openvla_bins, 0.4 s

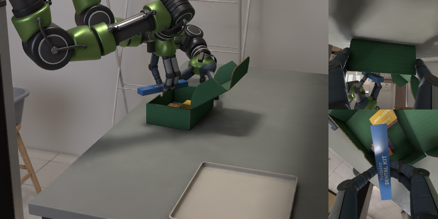R -1 -71 1494, 4 93 37, 59 28 -76, 21, tips 0 -19 145, 12 19 146, -12 19 146. L 89 -51 1638, -29 79 -54, 94 13 -31, 126, tips 0 74 145, 12 -71 147, -12 -76 145. Base. Camera 558, 2 -94 -35

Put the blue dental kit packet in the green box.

163 126 147 129 115 123 12 128 128 128 128 128 128 128 128 128 128 128 128 128 128 128 234 128 128 128 128 128 128 128 128 128 128 128 128
